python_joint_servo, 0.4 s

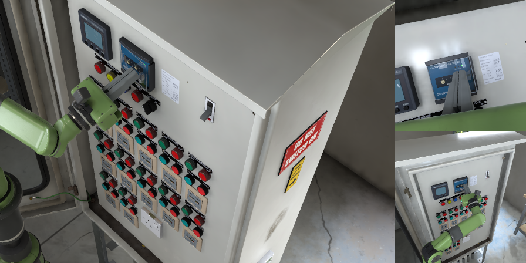R joints 34 4 89 -43 -87 -75, 444 -48 1502, 75 56 34, 59 -80 1, 0. Camera 495 -880 2314, 7 63 -77, 100 -4 6
arm.servo_j([0.595, 0.073, 1.547, -0.747, -1.517, -1.309])
arm.gripper.move(0.000)

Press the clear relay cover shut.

arm.servo_j([0.569, 0.072, 1.503, -0.848, -1.433, -1.283])
